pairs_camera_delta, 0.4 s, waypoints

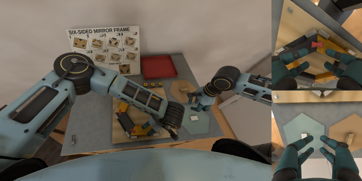R 311 75 551, 0 53 85, -9 -84 53, 16, tips 19 -16 131, 19 16 131, -19 16 131, -19 -16 131. L 90 166 529, -11 41 91, -79 52 -32, 36, tips 19 26 110, 19 -26 110, -19 -26 110, -19 26 110. Base. Head -5 58. Camera 587, 0 -53 -85

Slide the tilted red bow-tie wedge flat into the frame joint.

R: position x=+0 y=+0 z=+0 thumb thumb_x=+0 thumb_y=+0 thumb_z=+0 index index_x=+0 index_y=+0 index_z=+0 middle middle_x=+0 middle_y=+0 middle_z=+0 ring ring_x=+0 ring_y=+0 ring_z=+0 | L: position x=+0 y=+10 z=+17 thumb thumb_x=+0 thumb_y=+0 thumb_z=+0 index index_x=+0 index_y=+0 index_z=+0 middle middle_x=+0 middle_y=+0 middle_z=+0 ring ring_x=+0 ring_y=+0 ring_z=+0 | base forward=+0 left=+0 turn_left=+0.0
